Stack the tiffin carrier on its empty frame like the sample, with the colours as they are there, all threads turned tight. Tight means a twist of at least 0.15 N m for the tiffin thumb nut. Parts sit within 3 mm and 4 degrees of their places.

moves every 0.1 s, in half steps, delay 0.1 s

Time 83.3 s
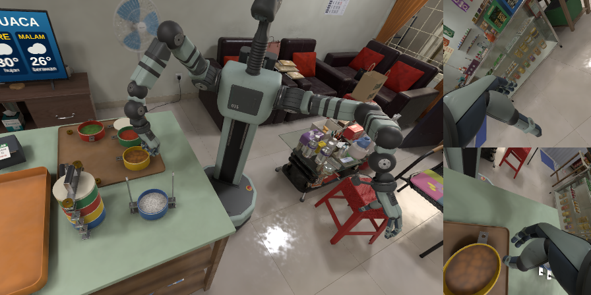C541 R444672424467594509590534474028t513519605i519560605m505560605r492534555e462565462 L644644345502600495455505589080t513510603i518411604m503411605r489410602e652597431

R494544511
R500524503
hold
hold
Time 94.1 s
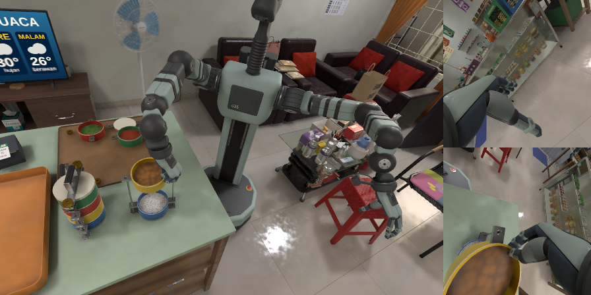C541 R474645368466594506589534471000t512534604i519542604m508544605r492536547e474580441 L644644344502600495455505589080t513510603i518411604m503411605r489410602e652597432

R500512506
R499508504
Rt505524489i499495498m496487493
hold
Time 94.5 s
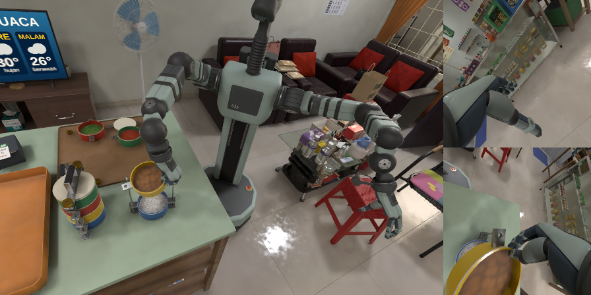C541 R474648368466594506589534471000t510534604i519542603m508545605r492536547e474582441 L644644345502600495455505589080t513510603i518411604m503411605r489410602e652597432

hold
R499486504t506524489m496486492
R499474504
R499470504
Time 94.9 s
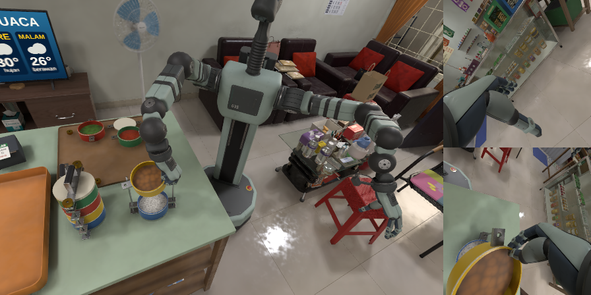C541 R474646367466594506589534471000t511535604i520543604m506545605r492536547e474581441 L644644344502600495455505589080t513510603i518411604m503411605r489410602e652597432

R499470504t506523489i498493497m497485491
R500470503
R500474503
R500484503
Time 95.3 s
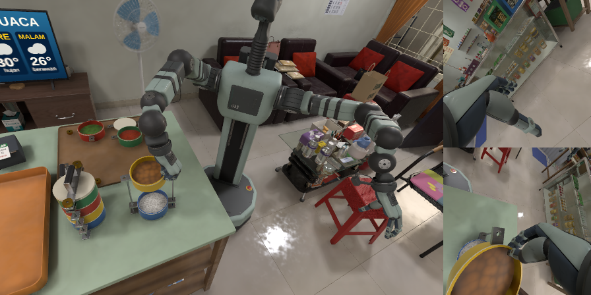C541 R474640367466594506589534471000t512534604i520543604m507545605r492536547e474580442 L644644344502600495455505589080t513510603i518411604m503411605r489410602e652597432

hold
hold
R494494528497502503500t506524488i498494497m497485491
R488492554494504503500
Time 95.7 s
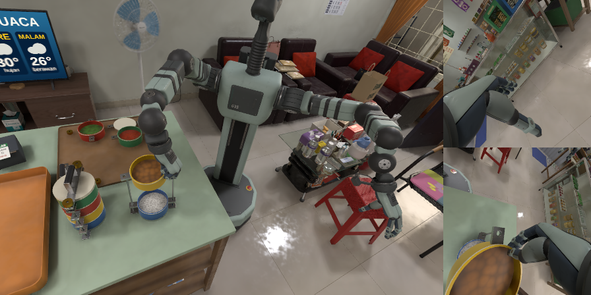C541 R474640369466594505589534470000t512534604i519543604m507545605r492536547e474576444 L644644344502600495455505589080t513510603i518411604m503411605r489410602e652597432

R489490572491506503500
R495496581491506503500e509432564
R516512579491506503500e519444557
R536530574494504503500i498491496e532456544
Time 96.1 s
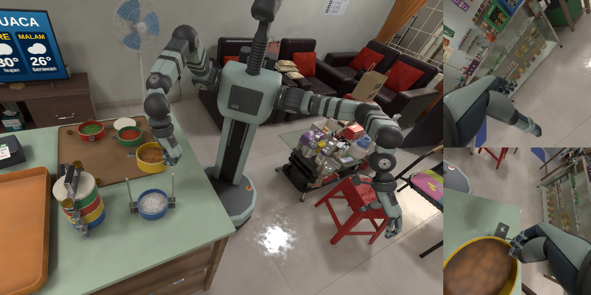C541 R473639383465593501587533465000t515534604i519545605m505543604r492536547e476564455 L644644345502600495455505589080t513510603i518411604m503411605r489410602e652597432

R553540566494504503500e541468530
R563544559494504503500
R562550557496504501500t499524488i498489495m499492495
R555558553496504501500i498487495m500495497
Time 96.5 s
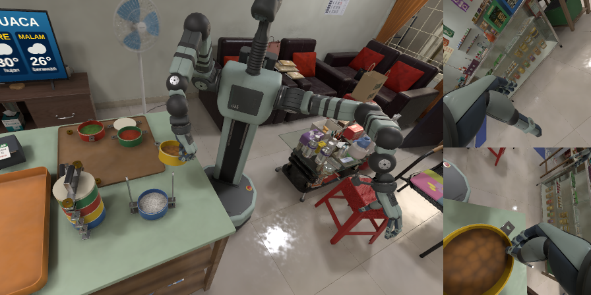C541 R485649397463593497586533460000t519535604i519547605m505537601r492536547e484556463 L644644344502600495455505589080t513510603i518411604m503411605r489410602e652597431

R542572540t496523488m500497498
R529584527t495523488m499498499
R518590516500500500500i498486494m499499500
R510592510
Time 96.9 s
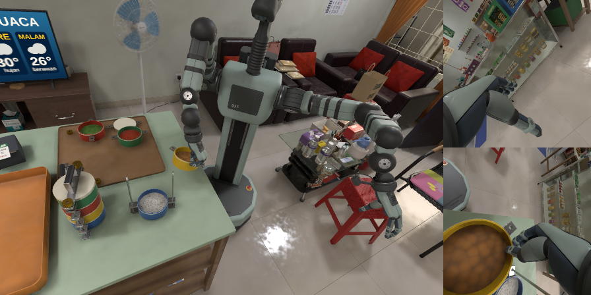C541 R494666404462593496585533458000t519536604i518547606m505537601r492536547e490557460 L644644345502600495455505589080t513510603i518411604m503411605r489410602e652597431

R504584507t494522489
R503572506
R501552504t493522489i500485493
R501534504
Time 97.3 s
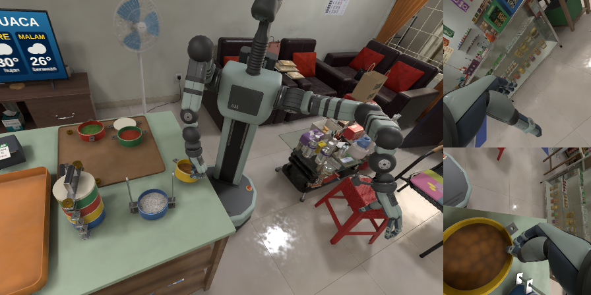C541 R495685405462593496585533458000t518536604i516548606m504537601r492536547e490568448 L644644344502600495455505589080t513510603i518411604m503411605r489410602e652597431

R500524503
R500518503t492521489
R500510503
hold
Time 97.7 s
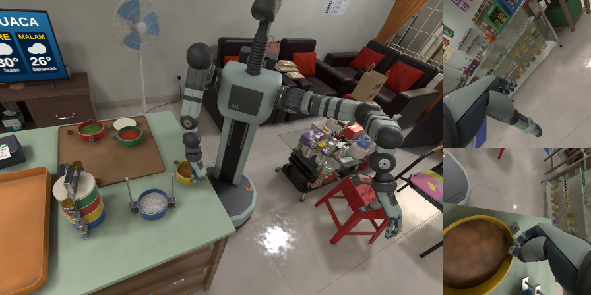C541 R495689405462593496585533458000t517537604i515547605m504538602r492536547e489572444 L644644345502600495455505589080t513510603i518411604m503411605r489410602e652597432

Rt491521488
R497504503
hold
Rt490521488i501485493m500499500
R497506503t496516493i502487495
R497506503500502500500t497506498i502495499m500499500
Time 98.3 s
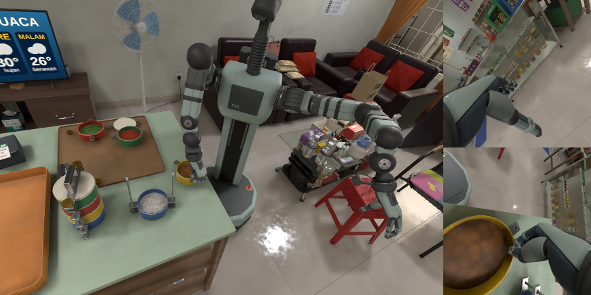C541 R495689405462593496585533458000t516536604i515547605m504538602r492536547e489573444 L644644345502600495455505589080t513510603i518411604m503411605r489410602e652597431

R497504503500504500500t501500500i500501500m500500499
Rt499500500i498501500m500501500
R496504504501504499500t499500499i499501500m500502500
R497502503503516497500t499500500i499501500m500502501
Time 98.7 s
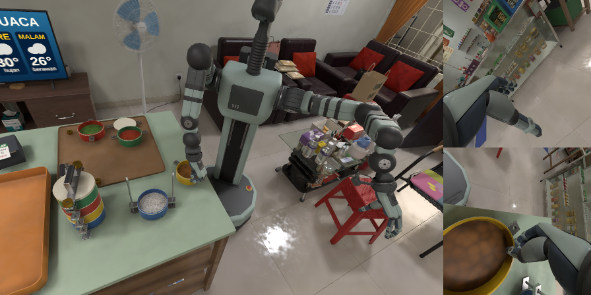C541 R495690405462593496584532457000t518534604i515548605m504538602r492536547e489573443 L644644345502600495455505589080t513510603i518411604m503411605r489410602e652597431

R499500501506528497500t499497500i499503500m500504501
R499500501507534496500t497491500i500508500m500512502r500499502
R500500500507534493500t496487500i502511500m500517502r500499504
R499498499507534493500t497489500i503509500m501516502r500499504
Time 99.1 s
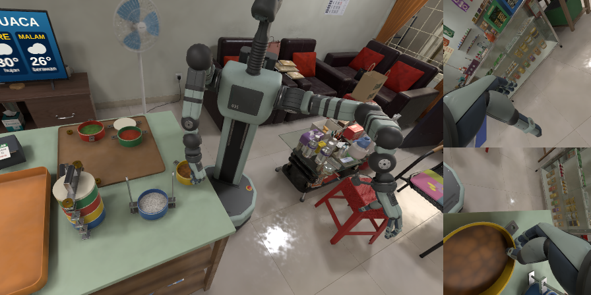C541 R495690405465593506576532443004t516531604i515552605m504543603r492536547e489573443 L644644345502600495455505589080t513510603i518411604m503411605r489410602e652597431

R497498500506534494500t498493500r500499505
R497500500506534494500i503501500r500499504
R497500500506534494500i502498500r500499504
R499500499506534494500
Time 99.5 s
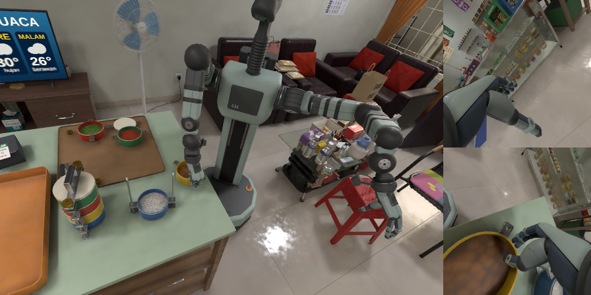C541 R495690405473594520560532427026t513521604i518561605m505559605r492534553e487574443 L644644345502600495455505589080t513510603i518411604m503411605r489410602e652597431

R499500499506532494500
R499500501506532494500
R497498503506530494500
R499498501503518497500
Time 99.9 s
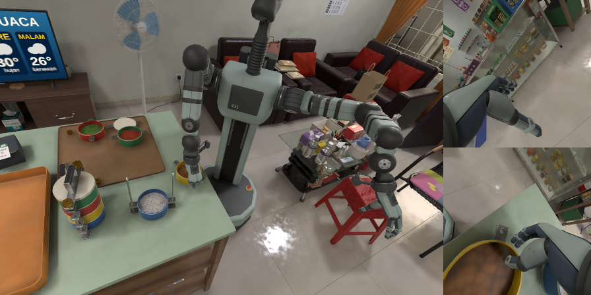C541 R496691405485594531539534414026t513520604i519559605m505559605r492534556e486574443 L644644344502600495455505589080t513510603i518411604m503411605r489410602e652597431

hold
hold
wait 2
R499500501
hold
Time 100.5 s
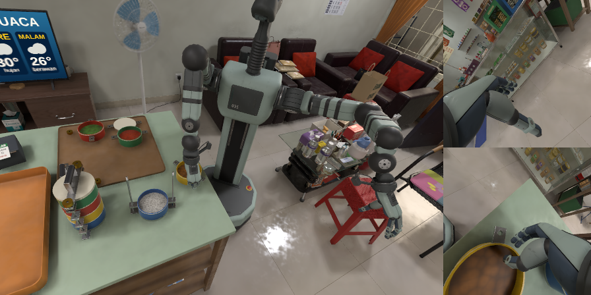C541 R496691405487594532535535413026t513520604i519559605m505559605r492534556e486574443 L644644345502600495455505589080t513510603i518411604m503411605r489410602e652597432

hold
R500496500500498500500t500501500i501498500m500499500
R499494499499496499500t500504500i501495500m500496500
R499494501i500495500
Rt500504500i500495500m500496500
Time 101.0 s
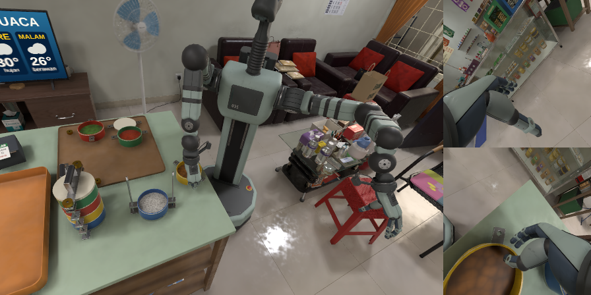C541 R496690404487594531536534413020t513523604i520555605m505556605r492534556e485574443 L644644344502600495455505589080t513510603i518411604m503411605r489410602e652597431

Rt499503500i500495500m500496500
Rt499503500i500495500m500496500
Rt500503500i500495500m500496500
Rt500504500i500494500m500496500
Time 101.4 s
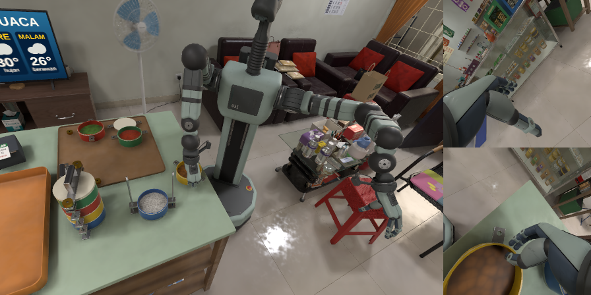C541 R496690404487594531536534413011t513526604i520549606m505551605r492534556e485574443 L644644345502600495455505589080t513510603i518411604m503411605r489410602e652597431

Rt500504500i500494500m500496500
Rt500504500i500494499m500496500
Rt500504500m500495500
Rt500501500i500498500m500495500
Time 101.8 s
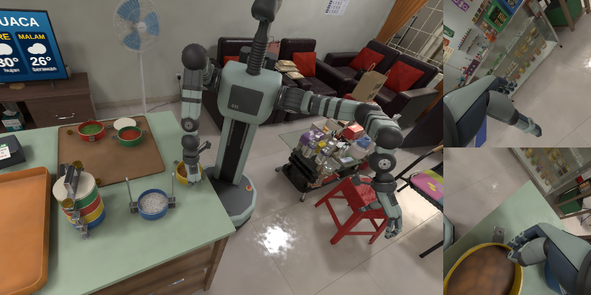C541 R496690404487594531536534413003t513530604i520543605m505547605r492534556e485574443 L644644345502600495455505589080t513510603i518411604m503411605r489410602e652597431

Ri499500500m500497500
Rt501509497i498495498m500498498r500500499
R499500501t502518493i497491496m499494496r500500497
Rt503525489i497490495m499492495
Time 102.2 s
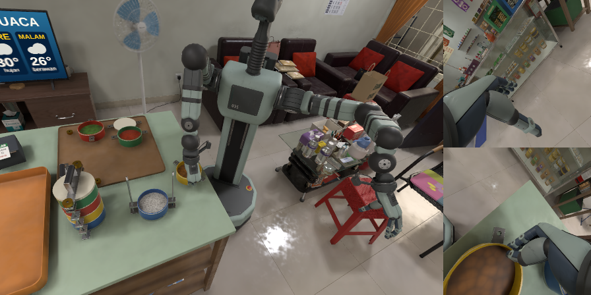C541 R496690404487594531536534413000t512531604i520541605m505542604r492534554e485574443 L644644344502600495455505589080t513510603i518411604m503411605r489410602e652597431

Ri497491495
Rt504525489i497490495m500492496r500500498
R499494501r500500498
R499476501i499488495r500500498
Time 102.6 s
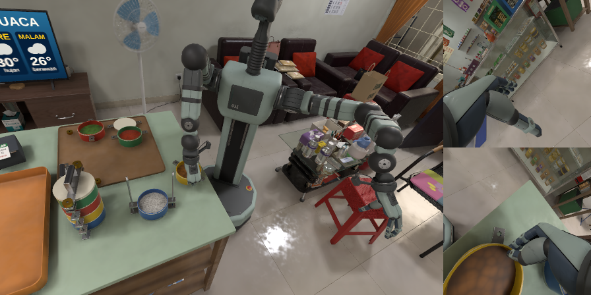C541 R495690404487594531536534413000t512531604i515541605m507543604r492534552e485574443 L644644345502600495455505589080t513510603i518411604m503411605r489410602e652597431

R499450501501498501500
R496424496501492501500i499488494r500500498
R493406487501484499500m497490494
R490398479501478499500r500501498
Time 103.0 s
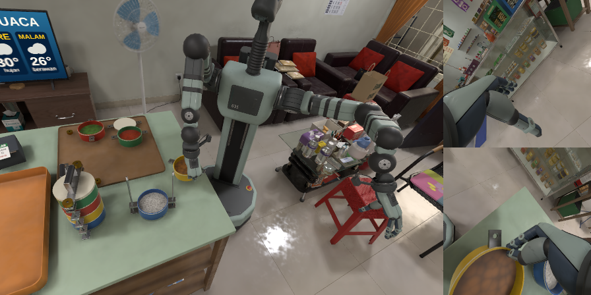C541 R495677403486594531540534415000t512532604i521539604m507543605r492534550e486567449 L644644344502600495455505589080t513510603i518411604m503411605r489410602e652597432

R486398474501472501500r500501498
R485400473501470501500
R486400472501470501500
R485400467501470501500t506524489i495490495r500501499
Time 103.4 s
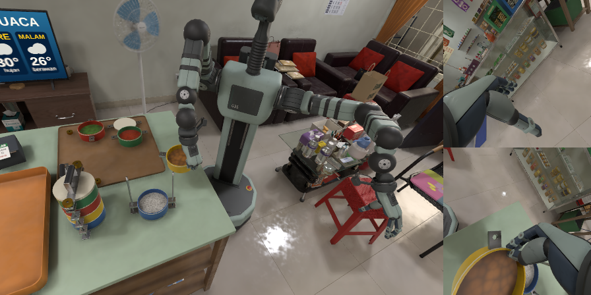C541 R492652396478594527559534427000t512532604i521538604m506543604r492535548e484558459 L644644344502600495455505589080t513510603i518411604m503411605r489410602e652597431

R479404462501468501500
R474416450503466500500
R468430439503466500500
R463454425501466501500
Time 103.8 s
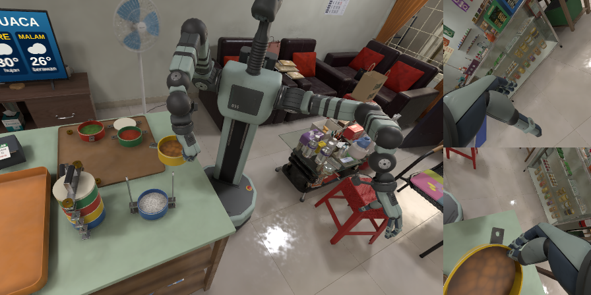C541 R487635386473594522574535443000t513532604i517541605m506543604r492536547e482559459 L644644345502600495455505589080t513510603i518411604m503411605r489410602e652597431

R457474416500468503500
R460492425500474503500
R467502437500478503500t505525488i499488494m498492495
R476510459499484501500
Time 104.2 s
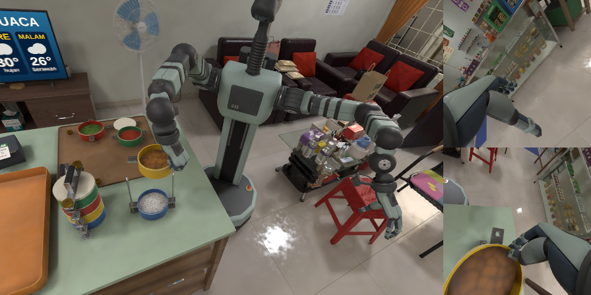C541 R478632368468593516585536461000t513531604i517541605m506543604r492536547e477575444 L644644344502600495455505589080t513510603i518411604m503411605r489410602e652597432

R486520480499492501500
R494524494t506525488m500491495
R500524503
R500514506i498487494m502490495
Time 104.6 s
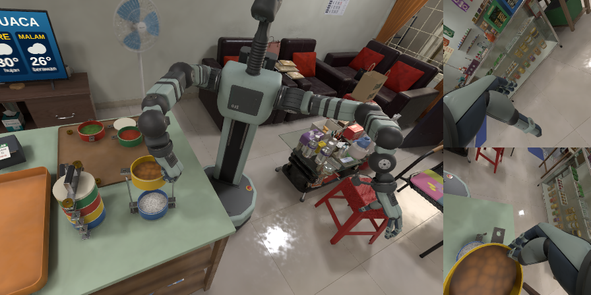C541 R476637363466593514587536466000t513532604i518541605m502541603r492536547e476588437 L644644344502600495455505589080t513510603i518411604m503411605r489410602e652597432

hold
Ri497485493
Rt503525488i495484491m501492495
R500498506
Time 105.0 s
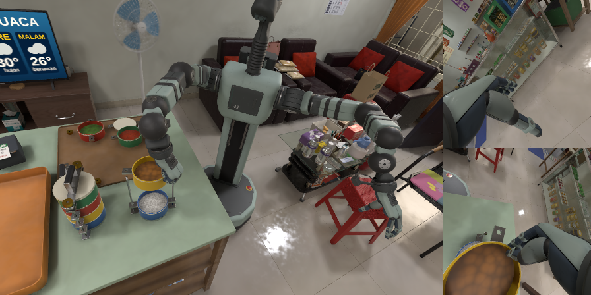C541 R476638363466593514586536465000t514531604i520541605m504541604r492536547e475588437 L644644344502600495455505589080t513510603i518411604m503411605r489410602e652597432

Rm500493496
Ri495485492m500494496
hold
hold
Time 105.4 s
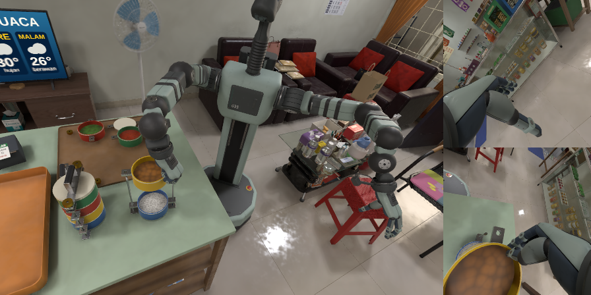C541 R476638363466593514586536465000t514532604i520540605m505542604r492536547e475588437 L644644344502600495455505589080t513510603i518411604m503411605r489410602e652597432

Rm498495497
hold
R499498507
Rt506525488m499492496
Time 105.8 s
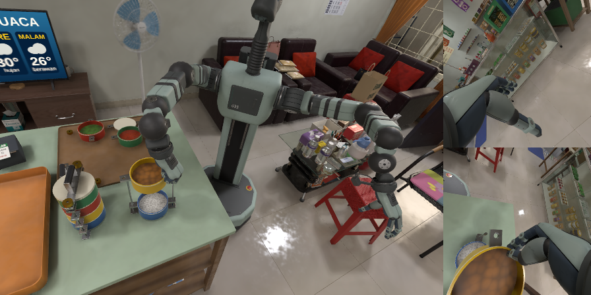C541 R476638363466593514587536465000t512532604i520540604m505543604r492536547e475588437 L644644344502600495455505589080t513510603i518411604m503411605r489410602e652597432

R499496507m500491495
hold
hold
R498504510500506503500m498495498
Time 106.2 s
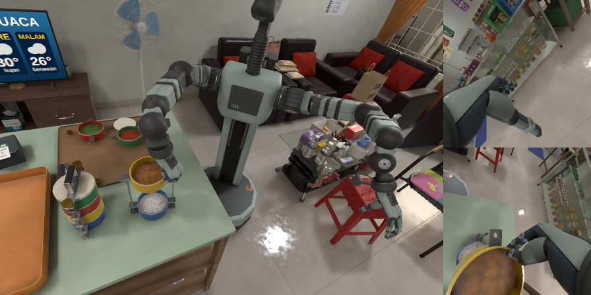C541 R476638364466593514586536465000t513532604i520539604m507543604r492536547e475587437 L644644344502600495455505589080t513510603i518411604m503411605r489410602e652597432

R496510518496512504500
R497512523493514504500
R496510524494514503500t507525488m498492496
R494516517497510503500
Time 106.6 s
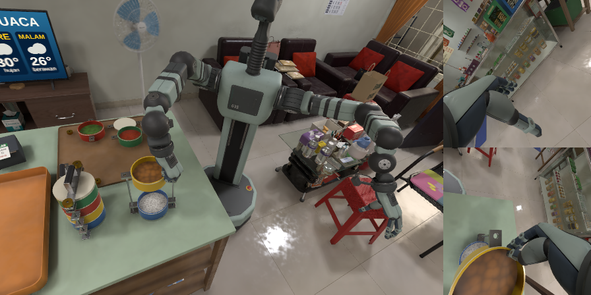C541 R475641367466593514582537457000t512532604i520540604m506544604r492536547e476580441 L644644345502600495455505589080t513510603i518411604m503411605r489410602e652597432

R496518510
R499512504499502501500m500491495
R500502503
Rm499492496
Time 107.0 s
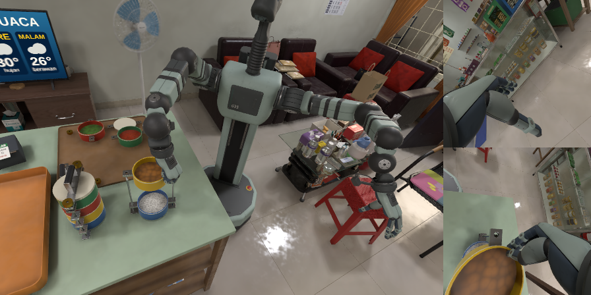C541 R475645368466593514580537453000t514531604i520540605m507543604r492536547e477577442 L644644344502600495455505589080t513510603i518411604m503411605r489410602e652597432

R500496506501500501500m498495498
R499496504
Rm499493496
hold
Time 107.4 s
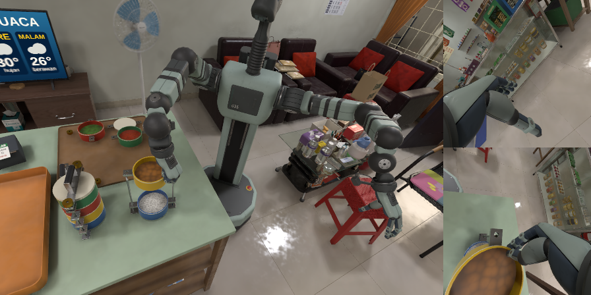C541 R475644368465593514580537453000t513532604i520540605m506543604r492536547e477578442 L644644344502600495455505589080t513510603i518411604m503411605r489410602e652597432

hold
hold
R499498501496498501500
R499500499493498501500
